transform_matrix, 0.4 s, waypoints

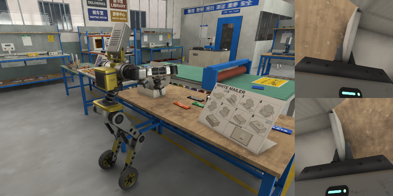R 461 -116 24, 34 -2 -94, -6 -100 0, 9. L 474 134 20, 32 -1 -95, -6 -100 0, 9. Base. Camera -742 -1173 576, 65 67 -35, 72 -70 -1
right matrix: 0.939 -0.060 0.337 0.461 -0.057 -0.998 -0.021 -0.116 0.338 0.000 -0.941 0.024; gripper: 0.009
left matrix: 0.944 -0.055 0.325 0.474 -0.054 -0.998 -0.013 0.134 0.325 -0.005 -0.946 0.020; gripper: 0.009
base: 0.000 0.000 0.000

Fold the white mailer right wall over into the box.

right matrix: 0.939 -0.054 0.341 0.461 -0.051 -0.999 -0.018 -0.116 0.341 -0.001 -0.940 0.000
left matrix: 0.935 -0.043 0.351 0.476 -0.042 -0.999 -0.009 0.134 0.351 -0.006 -0.936 0.014; gripper: 0.000
base: 0.000 0.000 0.001
